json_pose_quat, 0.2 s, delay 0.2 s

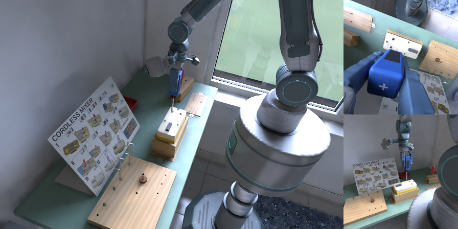R 451 -55 1084, -1 -1 -100, 9 100 -1, 41. Base. Camera 351 767 1661, 8 -75 -66, -97 -20 10
{"arm": {"position": [0.451, -0.055, 1.084], "rotation": [0.005, -0.045, -0.999, 0.004], "gripper": 0.041}, "base": [0.000, 0.000, 0.000]}

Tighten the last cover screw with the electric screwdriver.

{"arm": {"position": [0.427, -0.108, 1.080], "rotation": [0.007, -0.066, -0.998, 0.007], "gripper": 0.032}}
